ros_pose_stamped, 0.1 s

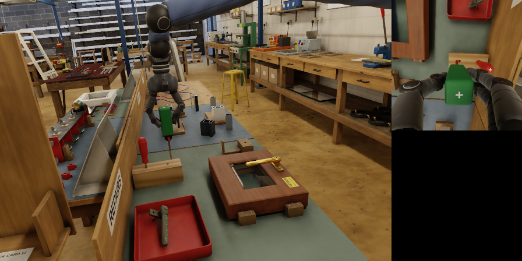R 962 -327 182, 2 2 -100, 92 39 3, 35, tips 0 -28 176, 15 30 178, -15 31 178. Base. Camera 615 600 494, 23 -91 -35, -97 -21 -9
pose: {position: {x: 0.9619, y: -0.3266, z: 0.1817}, orientation: {x: 0.551, y: 0.834, z: 0.015, w: 0.002}}
gripper: {position: 0.0354}
thumb: {thumb_x: 0.0000, thumb_y: -0.0279, thumb_z: 0.1761}
index: {index_x: 0.0152, index_y: 0.0296, index_z: 0.1784}
middle: {middle_x: -0.0152, middle_y: 0.0306, middle_z: 0.1782}
base: {forward: 0.0000, left: 0.0000, turn_left: 0.000}

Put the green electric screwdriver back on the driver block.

pose: {position: {x: 0.9624, y: -0.3263, z: 0.1822}, orientation: {x: 0.551, y: 0.834, z: 0.015, w: 0.003}}
gripper: {position: 0.0205}
thumb: {thumb_x: 0.0000, thumb_y: 0.0019, thumb_z: 0.1634}
index: {index_x: 0.0152, index_y: 0.0048, index_z: 0.1696}
middle: {middle_x: -0.0152, middle_y: 0.0055, middle_z: 0.1695}
